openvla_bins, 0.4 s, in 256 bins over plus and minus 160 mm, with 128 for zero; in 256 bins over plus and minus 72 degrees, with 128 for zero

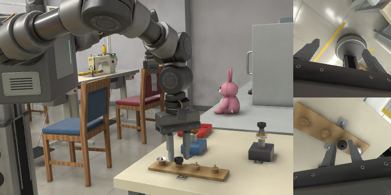R 86 156 877, 5 98 17, -96 10 -27, 32. L 35 -50 1428, 5 98 17, -3 17 -98, 110. Camera 351, -5 -98 -17

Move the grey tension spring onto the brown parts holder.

137 83 149 128 128 128 75 128 128 128 128 128 128 255
